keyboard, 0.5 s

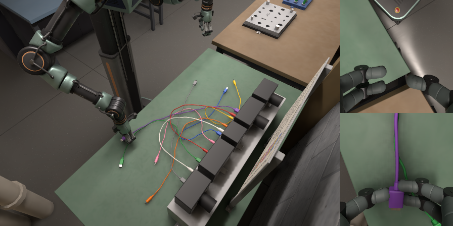R -228 939 507, 2 100 -6, 71 -5 -71, 11, tips 0 -16 129, 12 10 129, -12 15 131. L 188 782 1124, 0 100 0, -31 0 95, 26, tips 0 22 130, 12 -21 130, -12 -21 130. Base. Camera 954, -1 82 57, 100 2 0

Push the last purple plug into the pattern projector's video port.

R> d103 r54 w25 q19 x11 L> x1
